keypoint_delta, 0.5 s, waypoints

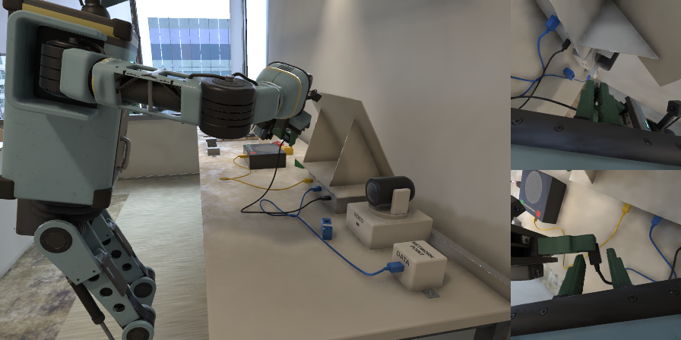R 96 214 963, -3 81 58, 71 43 -56, 32. L 104 217 990, 63 40 -66, 37 -91 -19, 8. Base. Camera 417, 0 31 95, 100 1 0

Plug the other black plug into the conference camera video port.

R500500500523513482477486518 L500500500497507502503493499 B500500500
